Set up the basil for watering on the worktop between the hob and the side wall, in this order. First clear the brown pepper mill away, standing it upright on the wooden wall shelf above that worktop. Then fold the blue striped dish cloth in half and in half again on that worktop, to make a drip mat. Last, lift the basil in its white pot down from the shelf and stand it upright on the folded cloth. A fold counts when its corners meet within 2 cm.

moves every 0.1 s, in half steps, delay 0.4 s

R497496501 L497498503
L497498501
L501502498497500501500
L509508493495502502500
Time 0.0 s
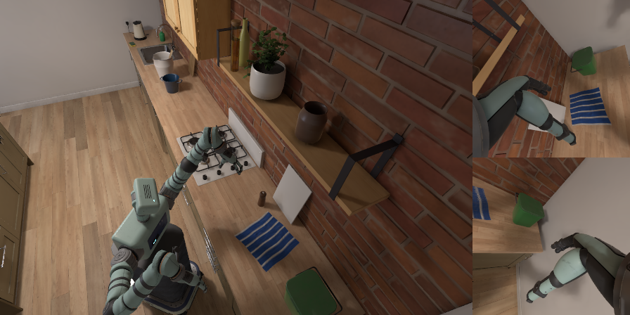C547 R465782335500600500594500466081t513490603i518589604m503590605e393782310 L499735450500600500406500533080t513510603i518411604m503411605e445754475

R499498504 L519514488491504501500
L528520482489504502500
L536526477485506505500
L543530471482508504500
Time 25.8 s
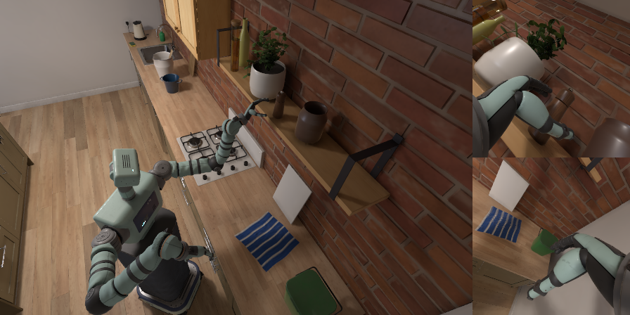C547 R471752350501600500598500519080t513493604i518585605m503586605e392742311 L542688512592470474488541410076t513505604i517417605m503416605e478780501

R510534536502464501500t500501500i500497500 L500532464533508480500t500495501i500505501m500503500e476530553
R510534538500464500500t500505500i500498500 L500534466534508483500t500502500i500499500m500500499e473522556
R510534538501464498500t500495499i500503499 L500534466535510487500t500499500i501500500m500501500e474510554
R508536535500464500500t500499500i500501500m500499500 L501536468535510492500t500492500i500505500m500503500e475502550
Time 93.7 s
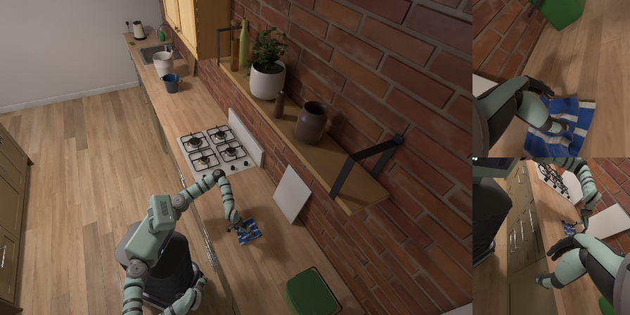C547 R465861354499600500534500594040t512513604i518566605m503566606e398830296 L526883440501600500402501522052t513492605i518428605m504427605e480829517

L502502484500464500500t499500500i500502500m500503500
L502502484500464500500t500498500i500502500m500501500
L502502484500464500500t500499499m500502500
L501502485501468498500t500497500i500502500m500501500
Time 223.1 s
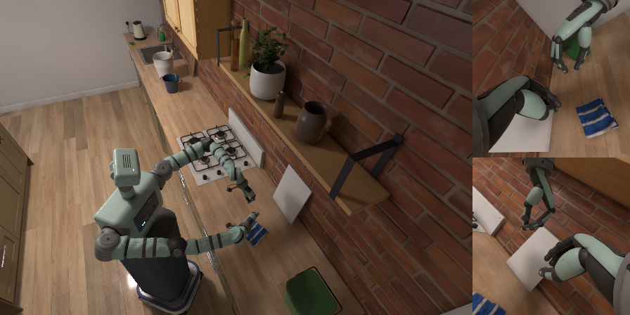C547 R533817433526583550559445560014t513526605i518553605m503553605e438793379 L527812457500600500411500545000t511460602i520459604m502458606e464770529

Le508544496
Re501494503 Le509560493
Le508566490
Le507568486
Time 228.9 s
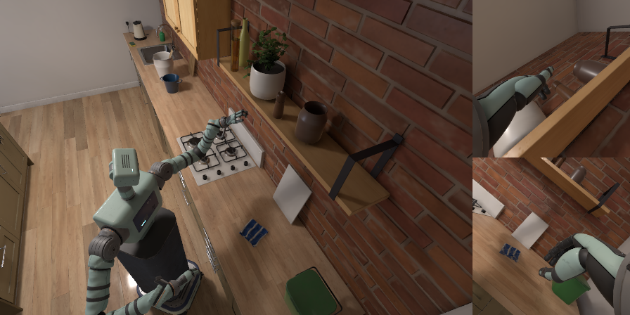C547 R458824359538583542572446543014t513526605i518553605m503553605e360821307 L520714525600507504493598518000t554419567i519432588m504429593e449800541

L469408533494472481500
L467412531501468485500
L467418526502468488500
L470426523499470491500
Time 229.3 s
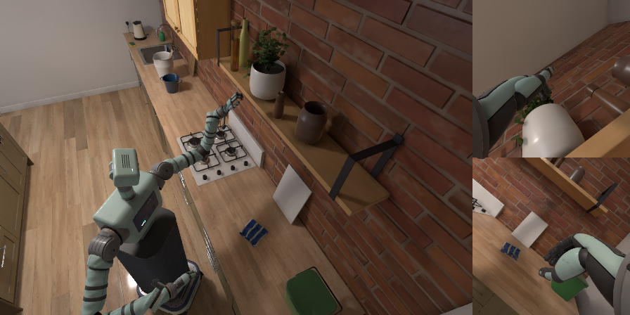C547 R456824356538583541572446543014t513526605i518553605m503553605e357820307 L515693535598488514511599508000t554419567i519432588m504429593e456792537

L477444517500478494500
L483460511500486496500
L491476507499492497500
L495490502
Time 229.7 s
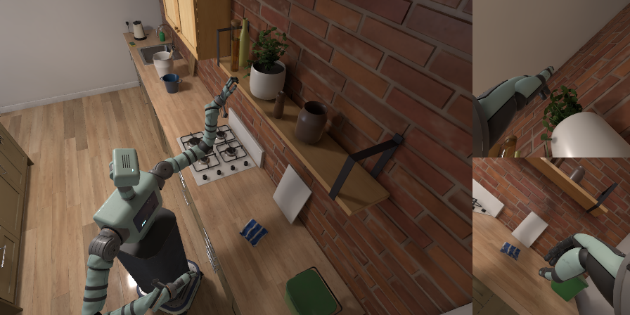C547 R456824356538583541572446543014t513526605i518553605m503553605e357820307 L508672544589476538521597511000t554419567i519432588m504429593e462775532

hold
hold
hold
hold
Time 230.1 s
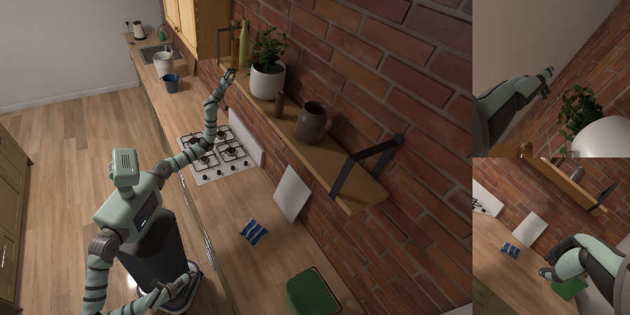C547 R456824356538583541572446543014t513526605i518553605m503553605e357820307 L505665546585475547522597512000t554419567i519432588m504429593e462771531

R498500499 L494496500
R500500500
hold
hold
L506496507i500501500m500501500
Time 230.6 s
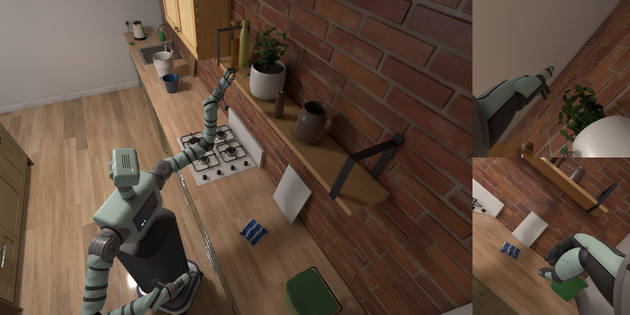C547 R456824356538583541572446543014t513526605i518553605m503553605e357820307 L505665546585475547522597512000t554419567i519432588m504429593e462771531

L518496515i500505497m500505496
L532496523i500502499m500502499
L543496529i500504497m500505497
L548496532i500501500m500501500
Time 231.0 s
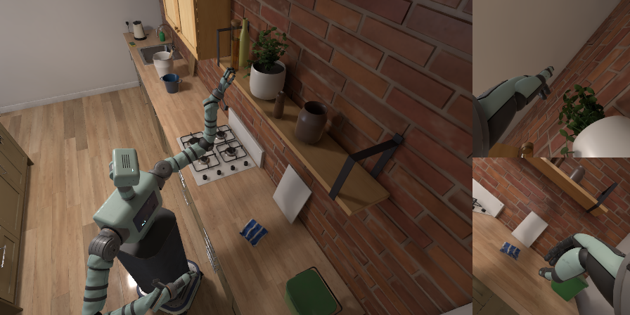C547 R457824356538583541572446543014t513526605i518553605m503553605e357821307 L505665547585474547522597512000t554419567i519432588m504430593e462771531

L550496531i500503498m500504498
L547496530i500501500m500501500
L543496529i500503499m500503498
L534496523m500502499
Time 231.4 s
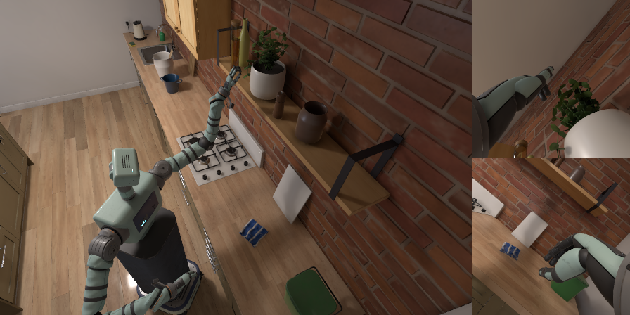C547 R457824356538583541572446543014t513526605i518553605m503553605e357821307 L516665553585475547522597512000t554419567i519437585m504434591e462768530

L525496518i500502499m500503498
L522496515i500503498m500503498
L522496515t499500500i500503498m500503498
L522496515t498499500i500504498m500504497
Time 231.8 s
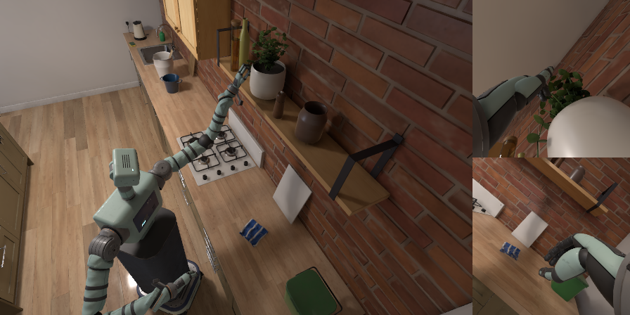C547 R457824356538583541572446543014t513526605i518553605m503553605e357820307 L525665559585474547522597512000t554419567i519439585m504436590e462764529

L525496513t497499500i500504497m500504497
L524496511t496498499i500504497m500505497
L517496511i500504497m500504497
L506496507t503501500i500501499m500501500
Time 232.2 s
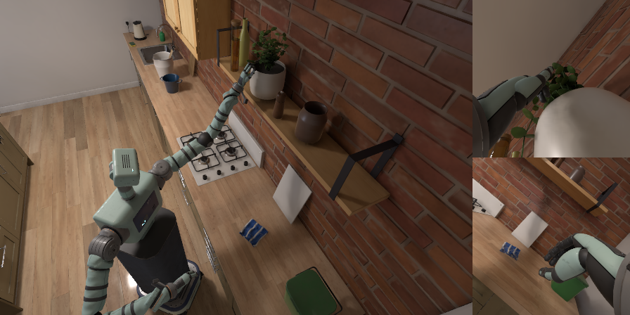C547 R456824356538583541572446543014t513526605i518553605m503553605e357820307 L531665563585474547522597513000t553419567i519442583m504440587e462759528

Lt504502501
hold
Li500504495m500505495
Li500506492m500507491
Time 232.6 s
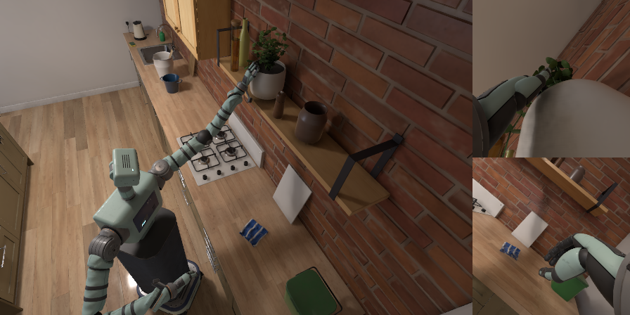C547 R457824356538583541572446543014t513526605i518553605m503553605e357820307 L537665565585474547522597512000t550417566i519447579m504445583e461752526

Li499506492m500507491
Li499505491m501505491
Li500500501m501505490
Lm501505490
L491494497i500500499m500503496
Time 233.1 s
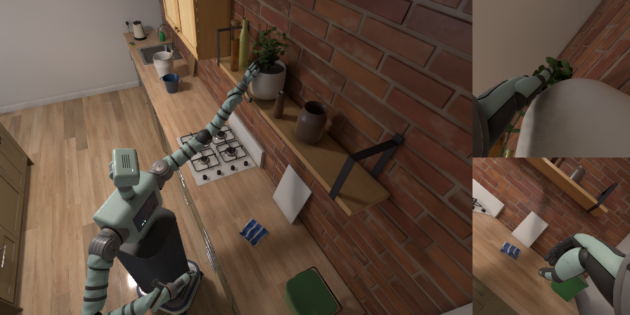C547 R456824356538583541572446543014t513526605i518553605m503553605e357820307 L537665565585474547522597512000t554419567i519450574m504450578e461752525

Li500501499m500500499
Lt498499500i500501498m500501498
Li500502497
Lt497499499m500501496
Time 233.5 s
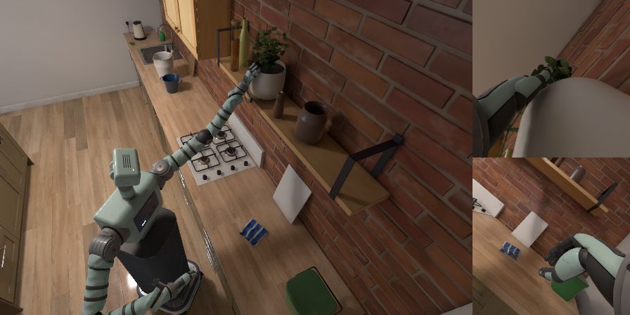C547 R457824357538583541572446543014t513526605i518553605m503553605e357820307 L538665566585475547522597512000t554419567i519452573m505455569e461751525

Li500502496m500501496
Lt497499499i500502496
L487492495t496498499m500501496
L487492495t496498499i500502496m500501496
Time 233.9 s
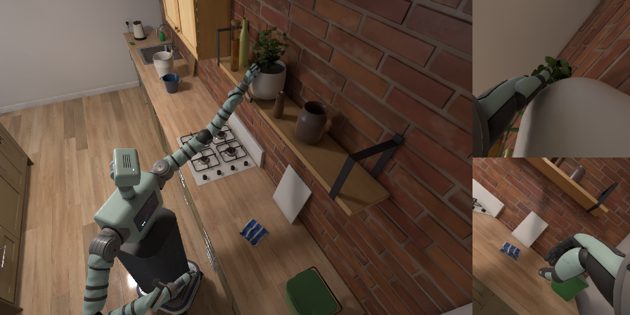C547 R457824357538583541572446543014t513526605i518553605m503553605e357820307 L538665566585475547522597512000t552419567i519453570m505456569e461751525

L487492495t496498499m500501496
Li500501496m500501496
L488492493i500501496m500501496
Li500501496m500501496
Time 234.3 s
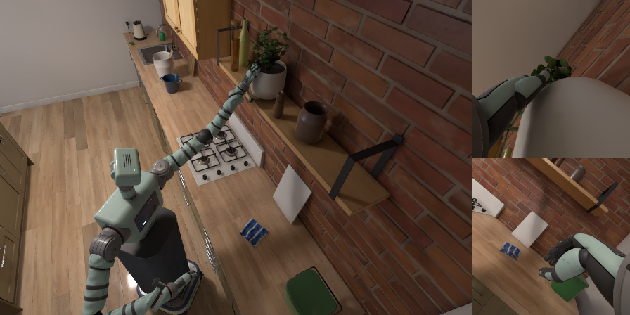C547 R457824357537583541572446543014t513526605i518553605m503553605e357820307 L538665566585475547522597512000t549418566i519455567m504457567e461751525

L487494495i500501496m500501496
L487494495m500501496
L489494496i500501496m500501496
Lm500501496
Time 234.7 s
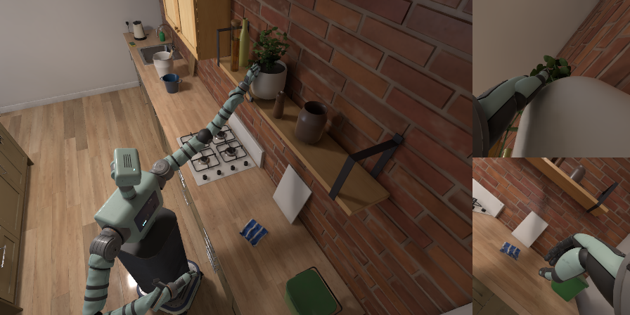C547 R457824357537583541572446543014t513526605i518553605m503553605e356820307 L539665567585475547522597512000t546416565i519457565m504457566e460750525

L489494496i500501496m500501496
Lm500501496
Li500501496m500501496
Lm500501496
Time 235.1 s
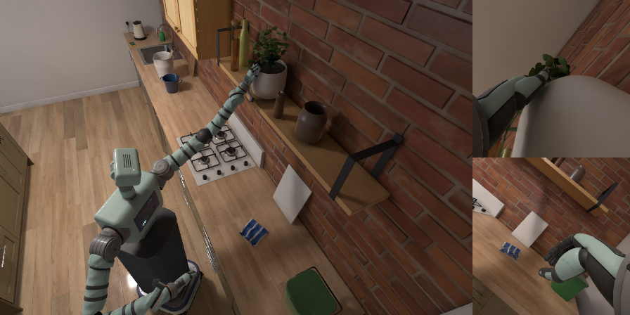C547 R457824357538583541572446543014t513526605i518553605m503553605e356820307 L539665567585475547522597512000t546416565i519457563m504458564e460749525

Li500501496
Lm500500496
Li500500496
Lm500500496
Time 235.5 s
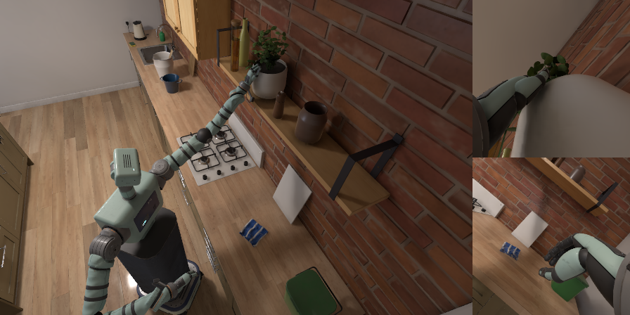C547 R457824357537583541572446543014t513526605i518553605m503553605e357820307 L540665567585475547522597512000t546416565i519458560m504458562e460748524

Li500500497m500500496
Li500500497
Li500500497m500500496
Li500500497
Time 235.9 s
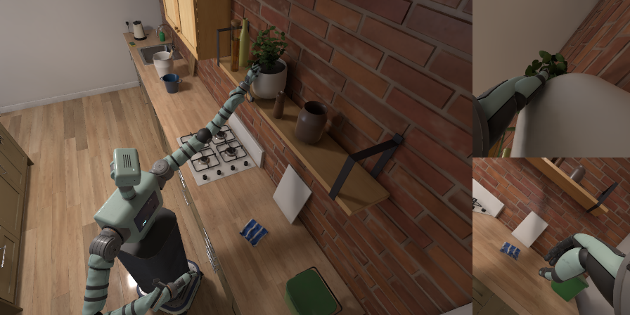C547 R457824357537583541572446543014t513526605i518553605m503553605e357820307 L540665567585475547522597512000t546416565i519458558m504458559e460748524

L483490494i501500497m500500496
L480486491503500499500t501501500
L474478488503500497500t504502501i500500497
L469472486t506503502m500500496
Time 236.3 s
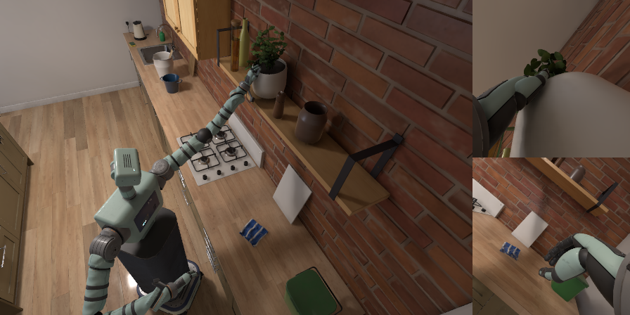C547 R457824357537583541572446543014t513526605i518553605m503553605e356820307 L540665567585475547522597512000t546416565i519458555m504458557e460748524

L468472484503500497500t508503502i500500497
L466470481503500497500i500499497m500499496
L465466481i500499497m500498496
L465464481501500498500i500499497m500498496
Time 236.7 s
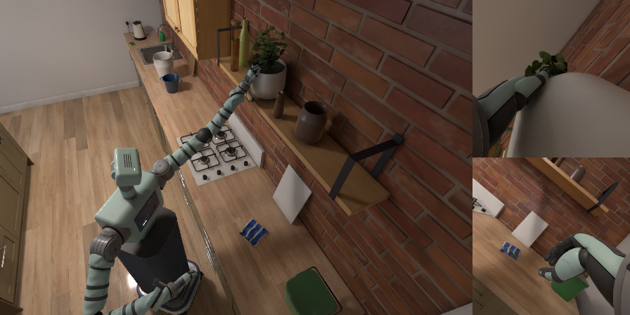C547 R457824357537583541572446543014t513526605i518553605m503553605e356820307 L539664567585474547522597513000t546416565i519459554m504459555e460748525

L463464478503500499500i500499497m500498496
L465464479i501498497m500498496
L466466481500500500500i501498496m500497496
L470460483500500500500m500497495
